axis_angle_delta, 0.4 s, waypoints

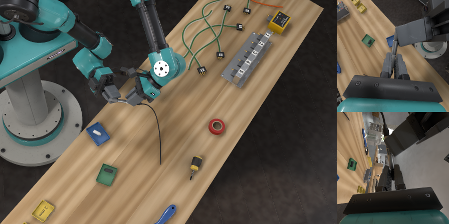R 574 107 178, 99 -10 11, -6 40 91, 11. L 615 153 175, -14 -72 -68, -84 45 -31, 11. Camera 1124 -345 1451, -27 39 -88, 64 76 14

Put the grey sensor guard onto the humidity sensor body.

right position: -0.1 -0.2 0.3; rotation: 0.53 0.81 -0.26 8.6; gripper: 0.0
left position: 0.0 -0.1 -0.1; rotation: 0.90 -0.42 -0.12 0.2; gripper: 0.0
